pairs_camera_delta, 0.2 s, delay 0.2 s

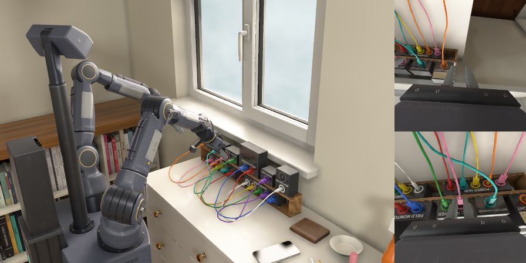R 114 109 1822, 49 64 59, -54 -31 78, 13. L -86 -8 1945, 49 64 59, -54 -30 78, 24. Base. Camera 927, -4 -92 -39

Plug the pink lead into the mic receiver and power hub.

R: position x=+9 y=-4 z=+5 rotation rx=+0.4 ry=+0.1 rz=-1.1 grip=-12 | L: position x=-1 y=+0 z=+0 rotation rx=+0.0 ry=+0.0 rz=+0.1 | base forward=+0 left=+0 turn_left=+0.0
